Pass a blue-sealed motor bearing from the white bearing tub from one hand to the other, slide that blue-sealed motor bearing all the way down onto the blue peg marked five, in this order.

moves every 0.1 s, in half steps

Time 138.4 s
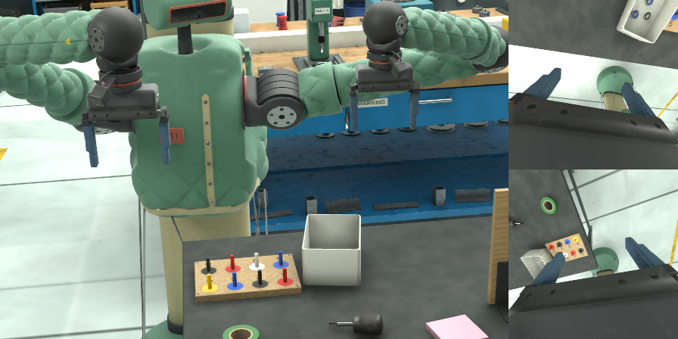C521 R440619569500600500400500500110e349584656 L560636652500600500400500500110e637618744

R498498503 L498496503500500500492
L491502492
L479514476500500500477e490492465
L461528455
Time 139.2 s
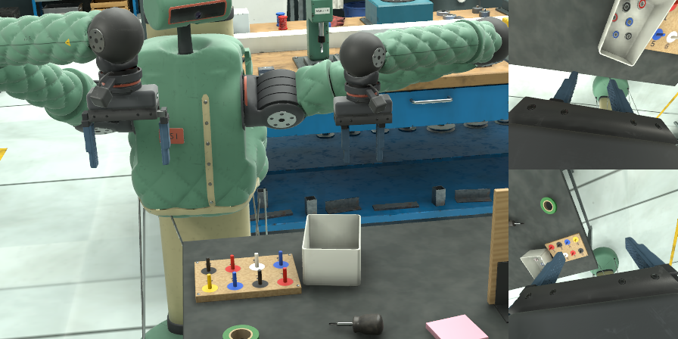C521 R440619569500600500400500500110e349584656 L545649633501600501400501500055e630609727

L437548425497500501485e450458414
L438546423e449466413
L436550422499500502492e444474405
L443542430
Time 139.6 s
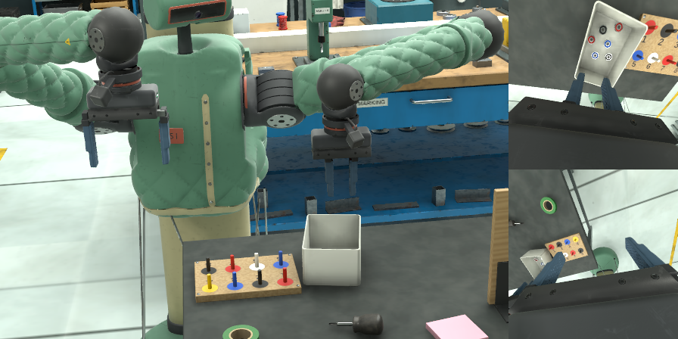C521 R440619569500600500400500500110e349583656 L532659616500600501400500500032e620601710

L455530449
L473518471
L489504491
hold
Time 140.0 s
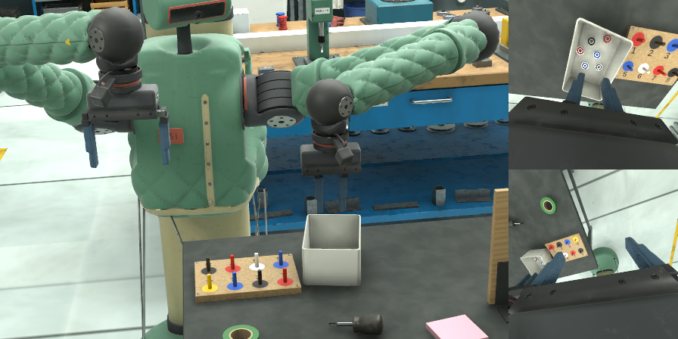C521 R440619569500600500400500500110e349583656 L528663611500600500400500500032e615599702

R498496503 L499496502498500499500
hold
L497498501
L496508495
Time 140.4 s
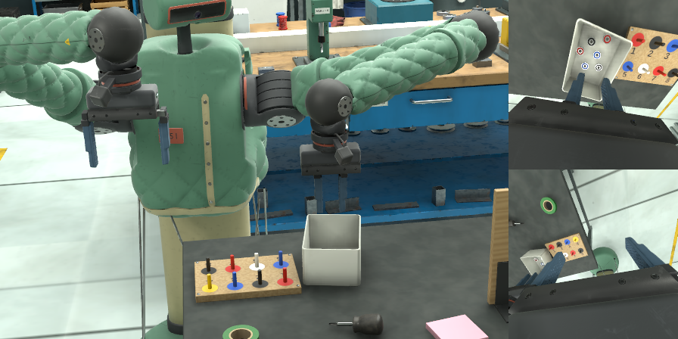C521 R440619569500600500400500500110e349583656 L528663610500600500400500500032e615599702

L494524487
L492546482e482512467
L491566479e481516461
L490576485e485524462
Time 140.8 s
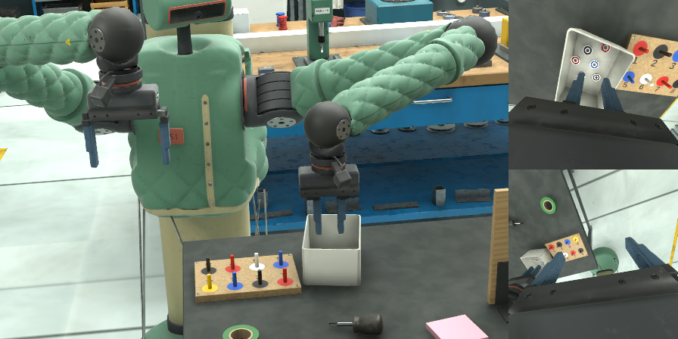C521 R440619569500600500400500500110e349584656 L527675606500600500400500500032e613601698

L494578494e491528467
L497566501e499538474
L499548502e504550477
L498526503e504542481
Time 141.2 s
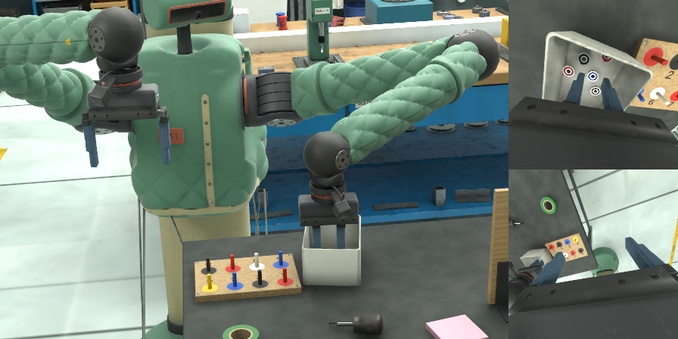C521 R440619569500600500400500500110e349583656 L526688605500600500400500500032e614608694

Le499524486
hold
hold
hold
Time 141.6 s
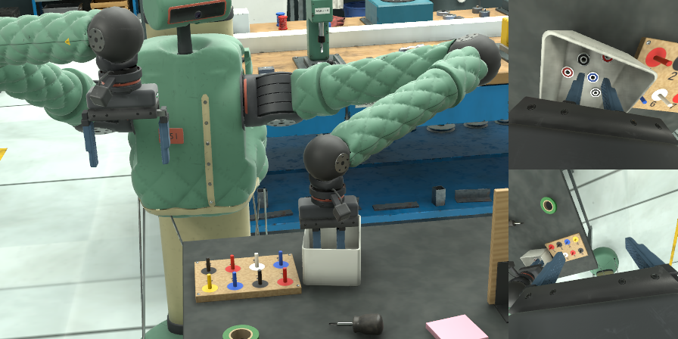C521 R440619569500600500400500500110e349583656 L526689606500600500400500500032e614611694

hold
hold
L498494503
hold
hold
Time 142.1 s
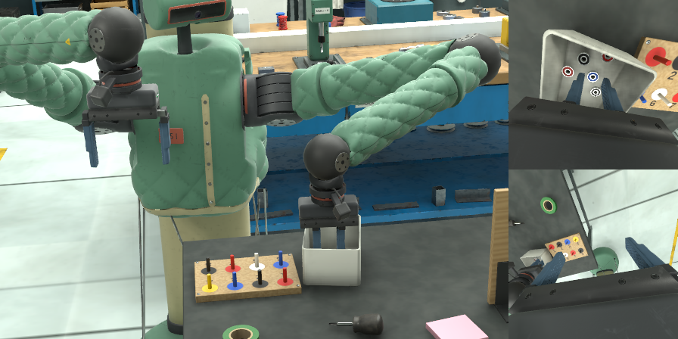C521 R440619569500600500400500500110e349583656 L526688606500600500400500500032e614611694

hold
L499502502
L499510502
L499514502
L499514502
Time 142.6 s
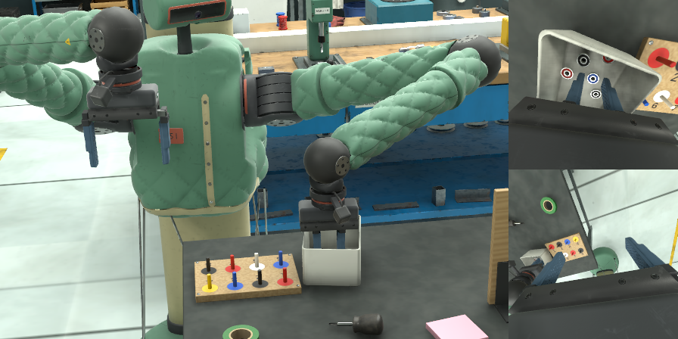C521 R440619569500600500400500500110e349583656 L526690606500600500400500500032e615611694

L499510502
L498508503
hold
hold
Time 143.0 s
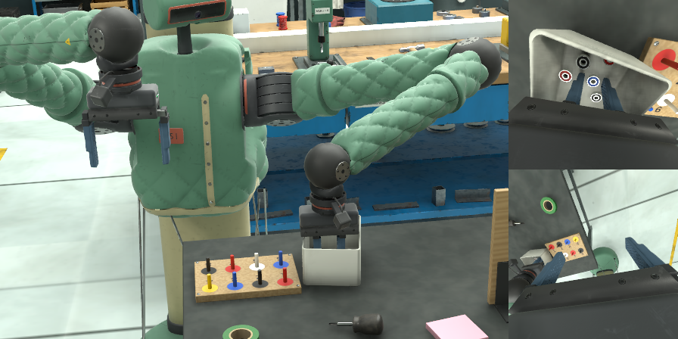C521 R440619569500600500400500500110e349583656 L526693606500600500400500500032e615613693

hold
L497496501500500500497
hold
hold
L499496502500500500497
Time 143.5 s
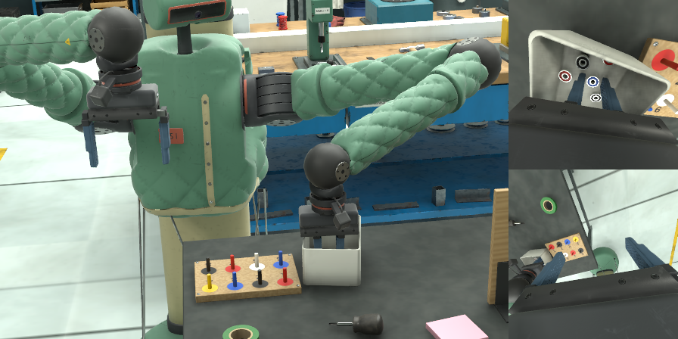C521 R440619569500600500400500500110e349583656 L526693606500600500400500500029e615612693

hold
L498496503500500500497
L498498503
L499498502500500500497
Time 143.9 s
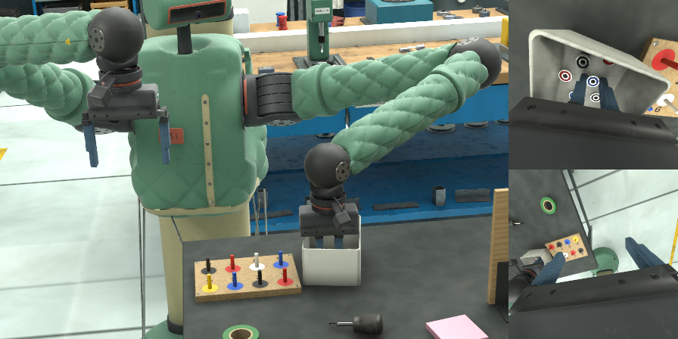C521 R440619569500600500400500500110e349583656 L526693606500600500400500500023e615613693

hold
L499496502500500500497
hold
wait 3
L496478502
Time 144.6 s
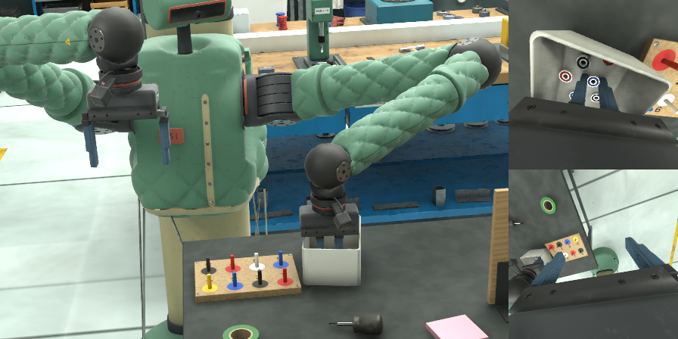C521 R440619569500600500400500500110e349583656 L526693606500600500400500500021e615613693

L496458502e491486495
L499432502e491478499
L499416502e492474502
L498412503499498502500e492478502
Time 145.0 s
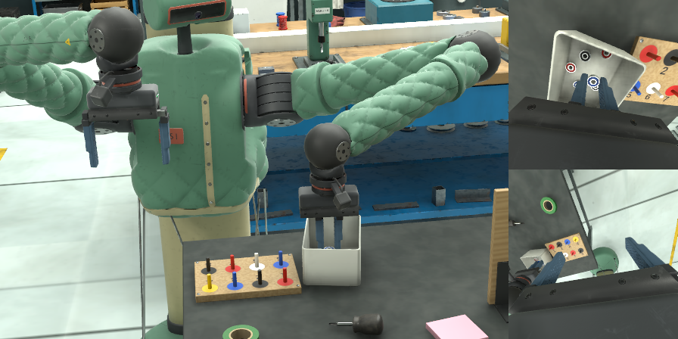C521 R440619569500600500400500500110e349583656 L526681606500600500400500500021e614608695

R500498504498500499497 L495420504501496505500e494480503
R509502508498496492500 L494438506504492514500e502500504
R522504515497492485491 L491460508505488524500e512518507
R535510520495488476500 L488476509506484529500e517526510
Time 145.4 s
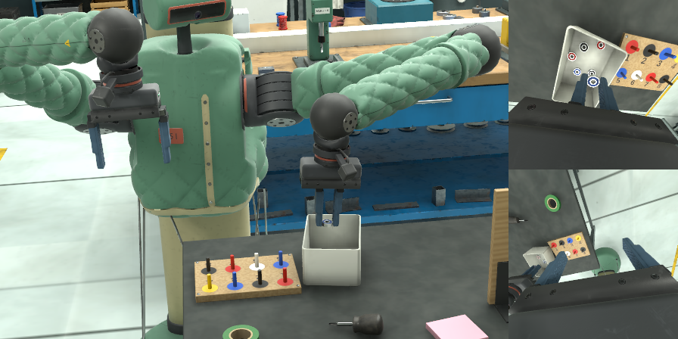C521 R443619570505600499400505498101e347585656 L525668607490599502401490495021e616607699

R547512527494482471495 L487476511507482532500e518526513
R551514532492480466500 L484476512507482532500
R553514533493482464494 L484476512506482534500
R551514532493482464500 L485476510508480535500
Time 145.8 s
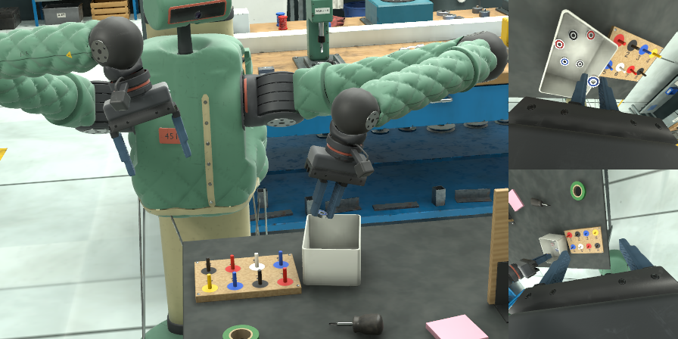C521 R454623576528596496405527484090e339592655 L523664609467594503407468481021e622612704

R551512532492480465494e478556483 L488476509509482533500
R553512533493480464500e479558484 L488474509506482534500
R553512533493480464495 L487476511506482534500
R550512533492482465500 L487476511507482532500
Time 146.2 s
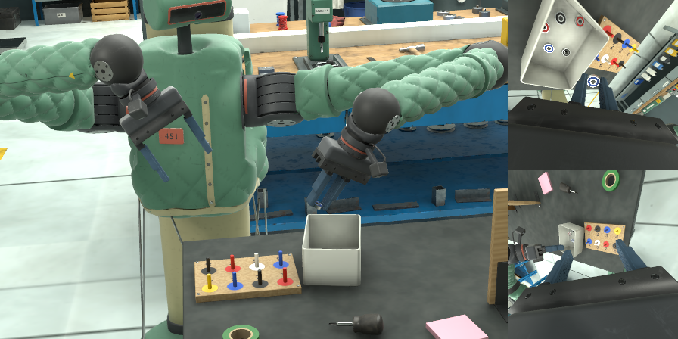C521 R465626582551586497418548470079e333603653 L520659610445584502421449467021e627619710

R552512534492480465494 L488474509507482532500e515524518
R550510533493480464500 L489474507507482532500
R550510533493480464494 L489472507508482535500
R550510533492482465500 L488474509506482534500
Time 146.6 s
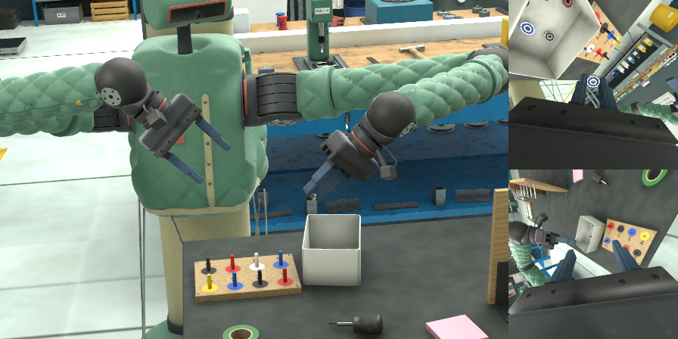C521 R476629589571571502437564456067e329617649 L518654611427568498440434454021e631625716

R551510536494482466495e508582477 L488472509506482534500
R549510535495480465500e510586478 L491472508507482532500
R548508537493480464494 L492472507507482532500
R547508534492480465500 L491472508506482534500
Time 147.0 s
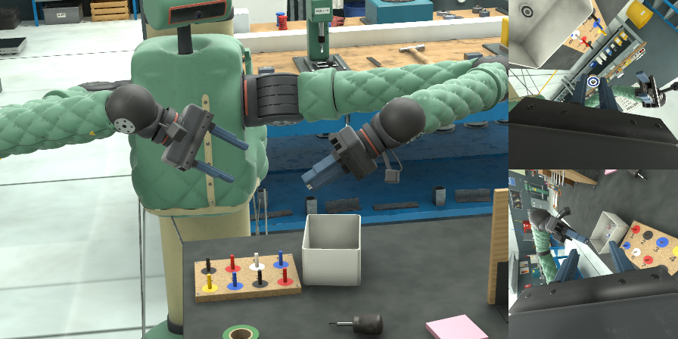C521 R487631596585552509461574446056e330633646 L516649613414550490463425445021e634631723

R546510536492480465494 L491474508508480535500
R546510536493482464500 L492470507506482534500
R546508536493482464495 L492470507506482534500
R548508537493480464500e554618483 L492470507506482534500e508520518
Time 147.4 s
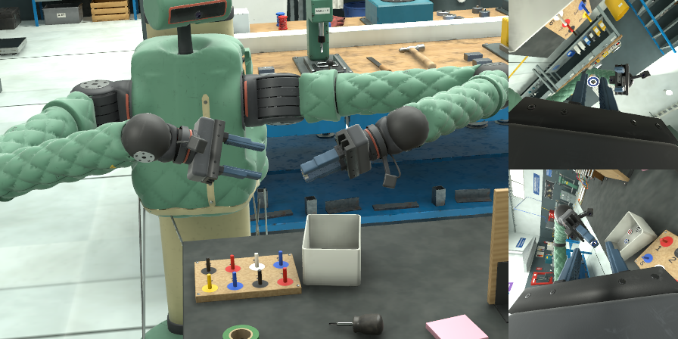C521 R497634603593530520488578438045e336655642 L515644614406529479490422438021e637637729

R545508538492480465494 L493472508507482532500e506516517
R543508538492480465500 L494470506507482532500
R542506536494482466497 L494472506507482532500
R534506529495484472500 L497478505506486526500
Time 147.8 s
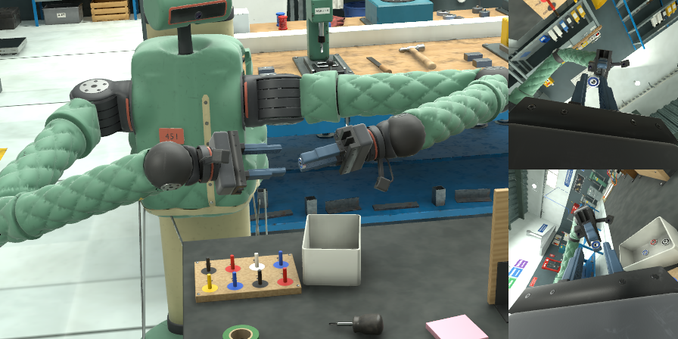C521 R506636611594508532515574434036e347677641 L514638614406508468516426434021e639641735

R525506524496488479500 L497484505503490518500
R511500513497494489500 L495488504501494510500
hold
hold
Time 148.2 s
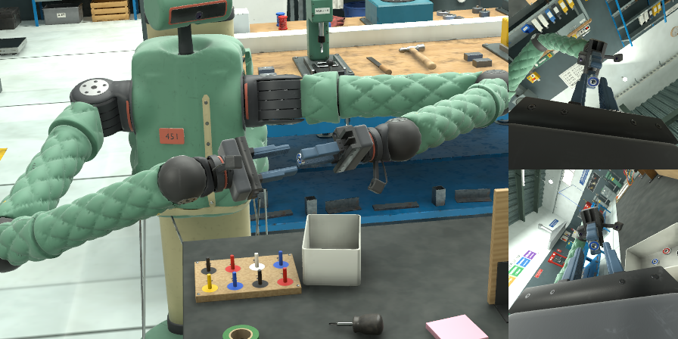C521 R510637613593500537526571434036e353686641 L514637615407500463526429434021e639643737

hold
hold
hold
R496496502
L498496503
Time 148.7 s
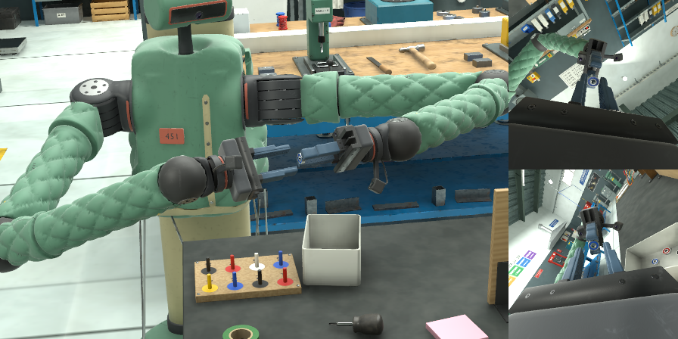C521 R510637613593500537526571434036e353686641 L514637615407500463526429434021e640643737

hold
R498496503
hold
hold
R506496506501500498497
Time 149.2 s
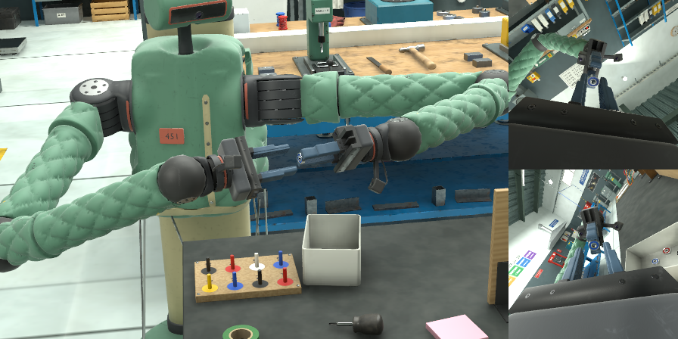C521 R510636614593500537526571434036e353686641 L514637615407500463526429434021e640643737

R514498508501500498495
R517498510
R517498510e519496495
R516496509e516496496
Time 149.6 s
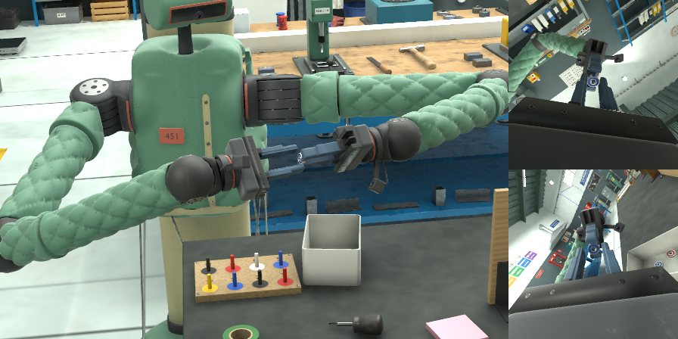C521 R514637615593500537526571435031e356686641 L514637615407500463526429434021e640643737

R510496506
hold
hold
R498496503500500500495
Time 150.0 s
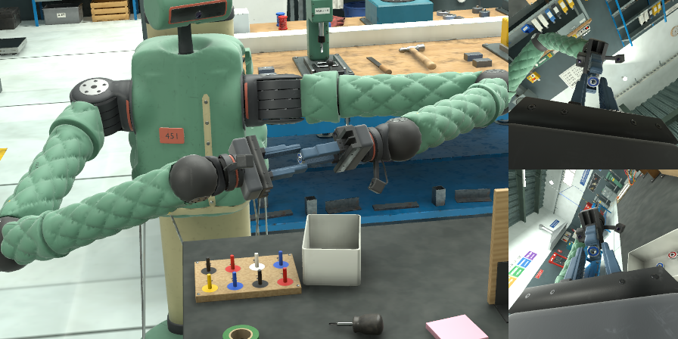C521 R515637615593500537526571435031e357686640 L514637615407500463526429434021e640643737

hold
hold
R498496503498500499495
hold
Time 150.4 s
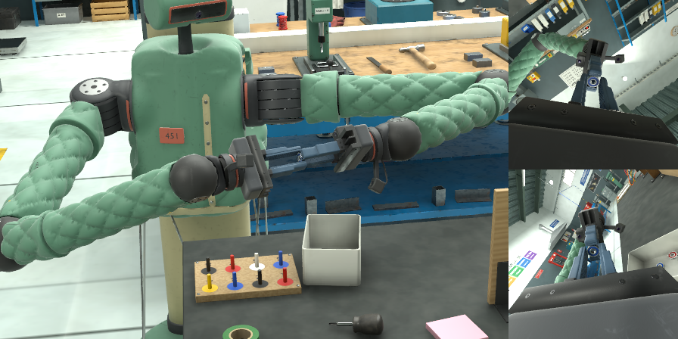C521 R515637616593500537526571434021e357686640 L514637615407500463526429434021e640643737

R498496503500500500495
hold
R498496503500500500495
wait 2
L497498501500500500519
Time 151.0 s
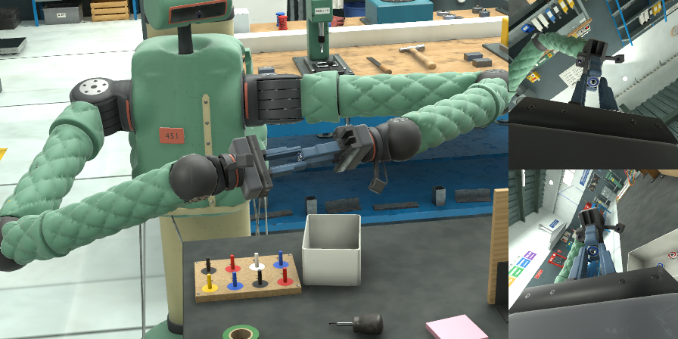C521 R515637616593500537526571434021e357686640 L514637615407500464526429434021e640643737

hold
hold
hold
R497496501 L508496507
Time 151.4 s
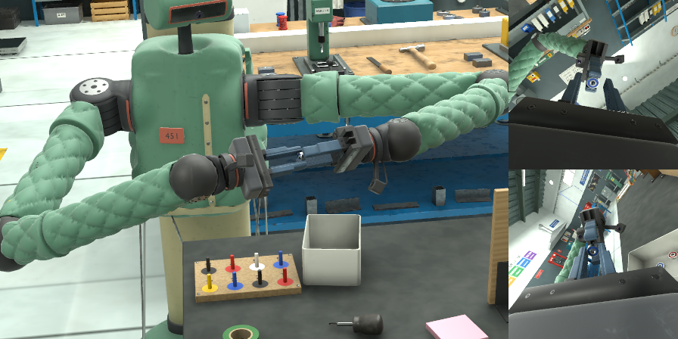C521 R515637616593500537526571434021e357686640 L514637615407500464526430434040e640643737

L523496513
R499500502501502503500 L548496521
R497504501501504510500 L571496529
R496510500502508517500 L587496536
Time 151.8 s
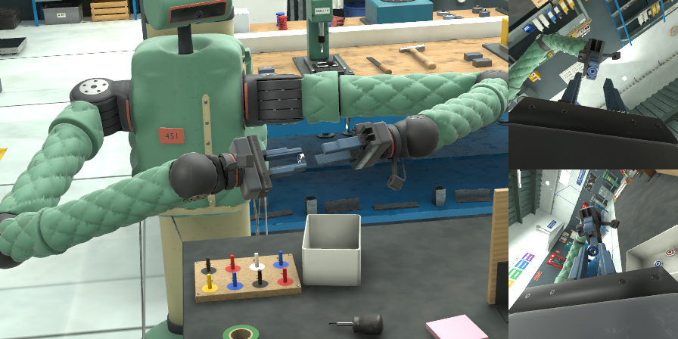C521 R515638615594504535522572434021e356683640 L526637619407500463526429434040e641646746

R495516497504514525500 L588496539
R494522494504518533500 L580496534
R493524496506516534500 L557496526
R491526492506516534500e478392494 L535496515
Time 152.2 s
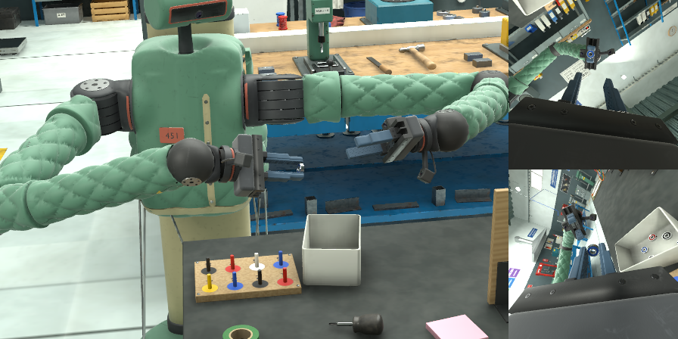C521 R514643614594523525498577436021e348666639 L541637626407500463526429434040e643650760

R492524493504516533500e486390496
R490520494503518534500e493392500 Le500496493
R492522498505518535500e501394503
R490524497505518535500 L498496503
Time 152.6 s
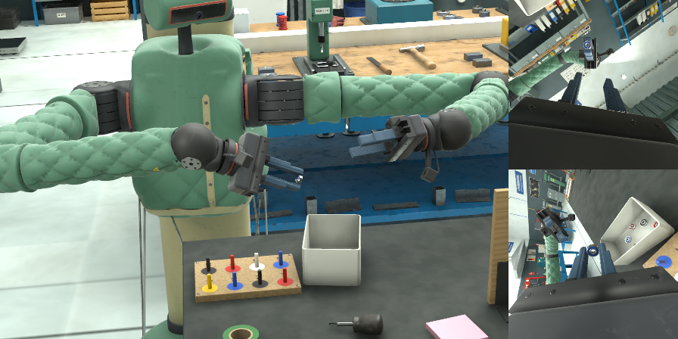C521 R513649612588545514471576441021e344643639 L542637626407500464526429434040e643650761

R490524497506518534500
R491520495504516533500 L499496502
R489522496504516533500
R488522497506516534500e536420505
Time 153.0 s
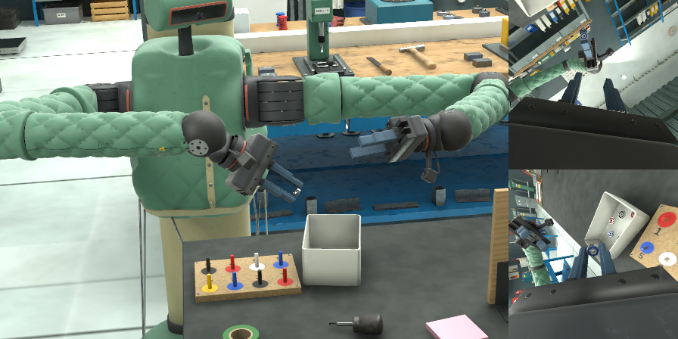C521 R511654611577564507448568449021e347623641 L542637626407500464526430434040e643651761

R488520497506518534500e540420507
R488520497503518534500e549422507
R488522497503516534500e552436507
R489520496506518534500e556440507
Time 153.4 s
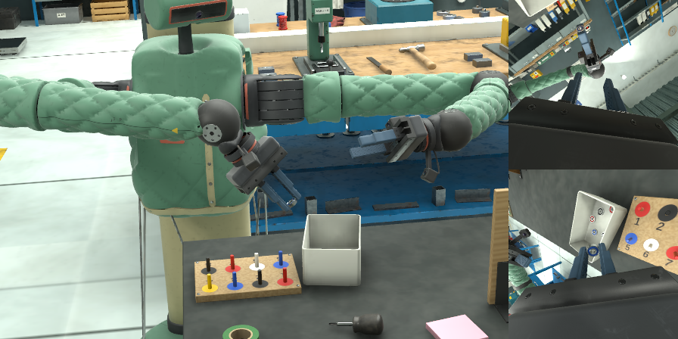C521 R509659610560580501427555459021e354606644 L542637626407500464526430434040e643650761

R488520497506518534500
R485520498504516533500
R485518498504516533500
R485518498506518534500
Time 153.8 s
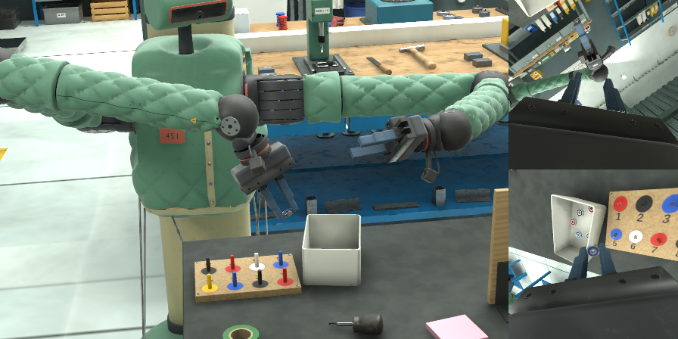C521 R507664609539592498412537471021e363595646 L542637626407500464526430434040e643650761

R487518499506518534500e573464505
R487518499504516533500e575466506
R487516499503516534500
R486516501504516533500
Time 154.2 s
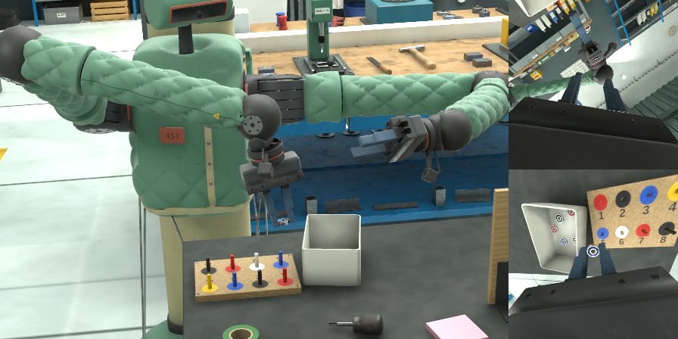C521 R504668608515599498402515484021e376586649 L542637626407500464526430434040e643650761

R486520501505516531500
R488528500505512524500
R493542500501508514500e547516490
R495548501e532522488
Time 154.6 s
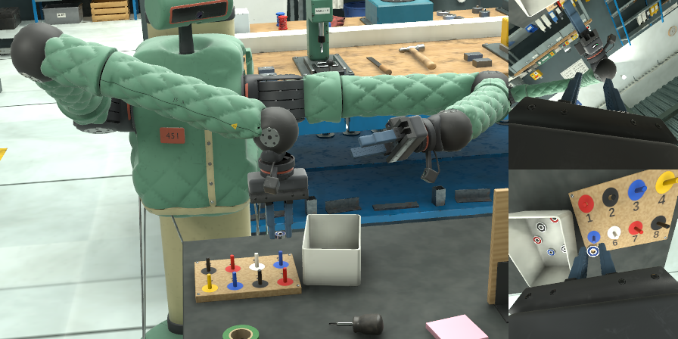C521 R503676608500600500400500492021e386585649 L542637626407500464526430434040e643650761

R496540502499500502500
R498524503
hold
hold
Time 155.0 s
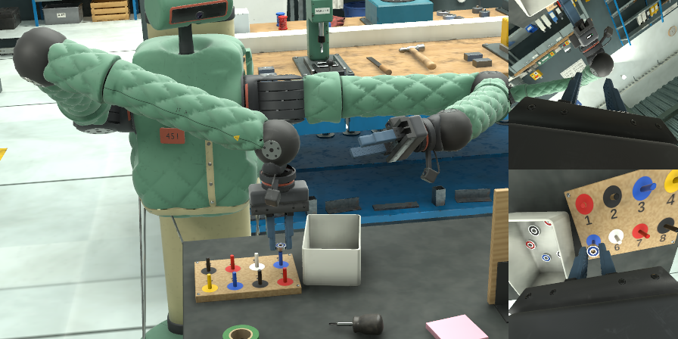C521 R503681608500600500400500492021e388587648 L542637626407500464526430434040e643650761

hold
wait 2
L495496501
hold
R496496502
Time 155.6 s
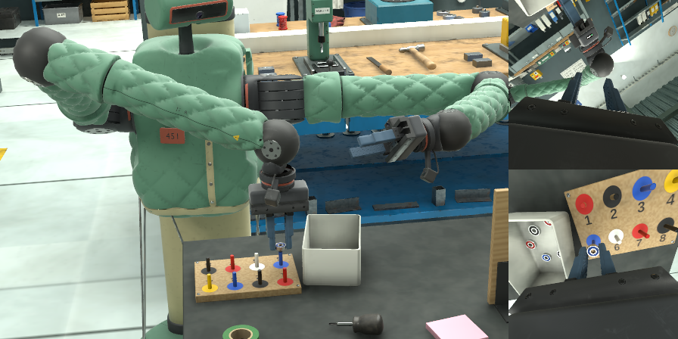C521 R502681608500600500400500492021e388587648 L541637626407500464526430434040e643650761

hold
hold
R499502502
R499506502
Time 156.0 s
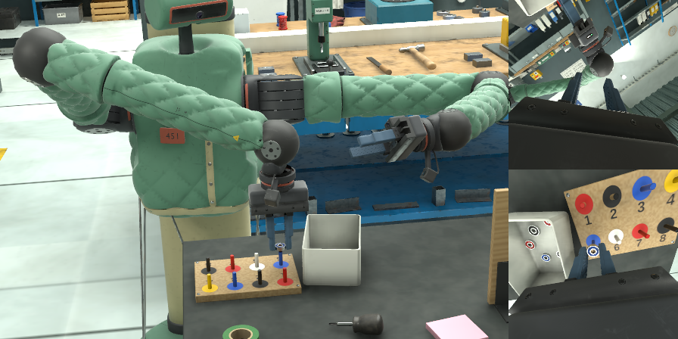C521 R502681608500600500400500492021e387587648 L541637626407500464526430434040e643650761

R496508502
R496508502
R496508502
R499506502
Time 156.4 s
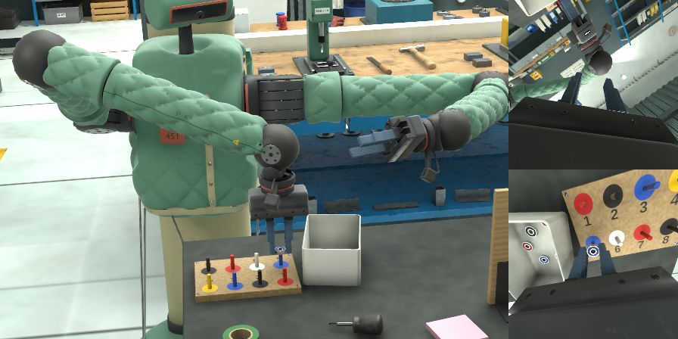C521 R502683608500600500400500492021e387589647 L542637626407500464526430434040e643650761

hold
hold
hold
R498506503
R498516503
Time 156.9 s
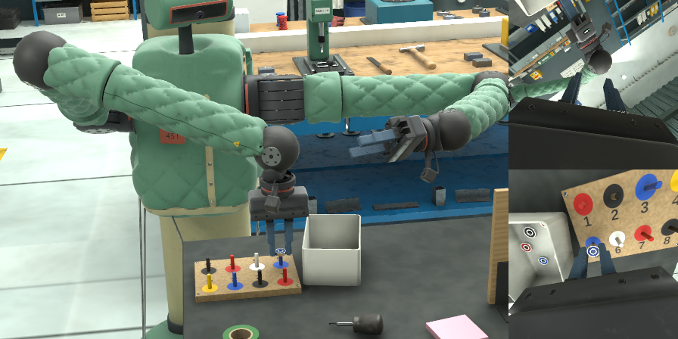C521 R502685608500600500400500492021e388589647 L541637626407500464526429434040e643650761

R497524501e518520489
R497524501
R499516502
R496510502
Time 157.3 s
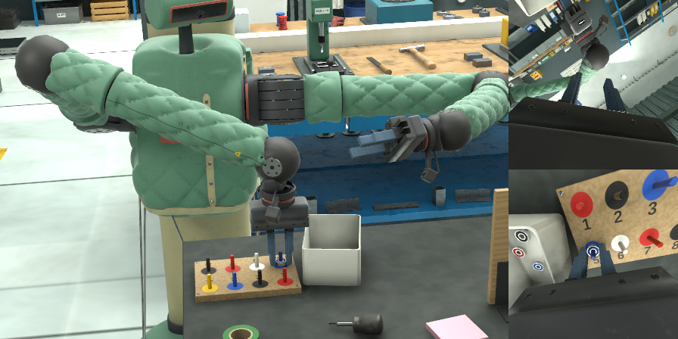C521 R502690608500600500400500492021e389591646 L542637626407500464526430434040e643650761

hold
hold
R499500502500500500511
hold
hold
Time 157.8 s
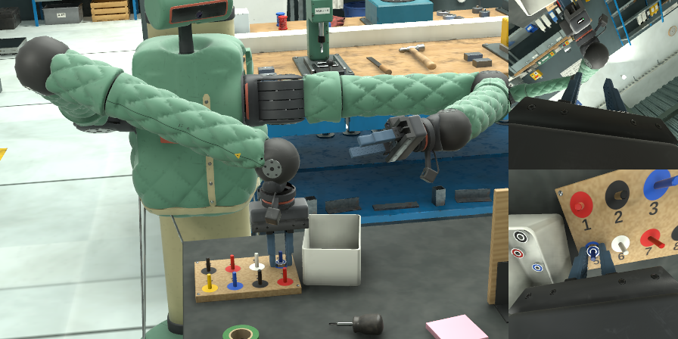C521 R502690608500600500400500492024e389591646 L541637626407500464526429434040e643650761

hold
R497498501
R496484502
R498466503
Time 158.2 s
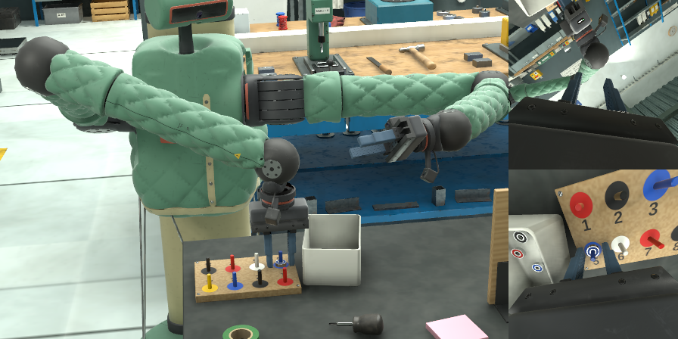C521 R502690608500600500400500492032e388591646 L542637626407500464526430434040e643650761

R500438504e507484508
R499418506e506474513
R497406512e503468518
R498402520e502468517
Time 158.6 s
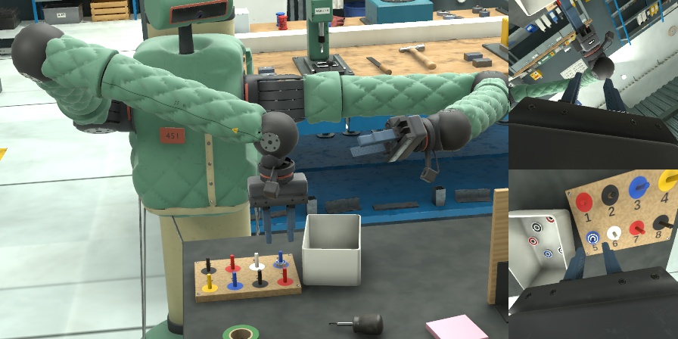C521 R502675609500600500400500492032e386584650 L541637626407500464526429434040e643650761

R498416520e504476514
R499440513e509486508
R498468508
R498486503
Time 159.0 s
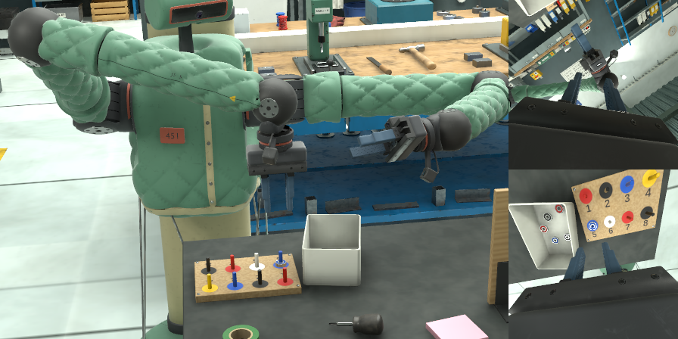C521 R502662612500600500400500492032e385578653 L541637626407500464526430434040e643650761

hold
hold
hold
hold
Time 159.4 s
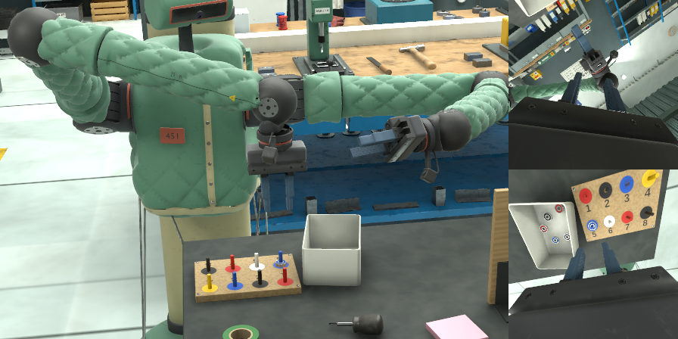C521 R502662612500600500400500492032e385578653 L541637626407500464526430434040e643650761

hold
hold
hold
hold
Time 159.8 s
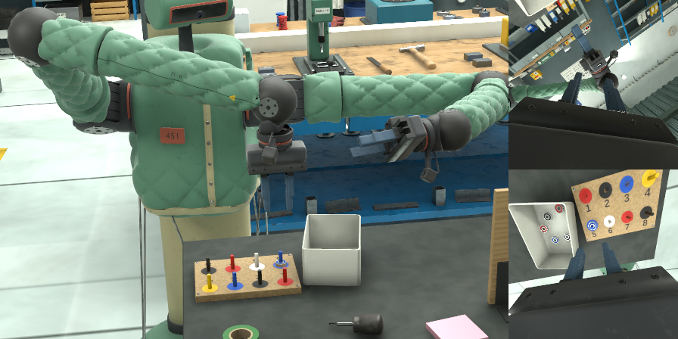C521 R502662612500600500400500492032e385578653 L541637626407500464526430434040e643650761

done
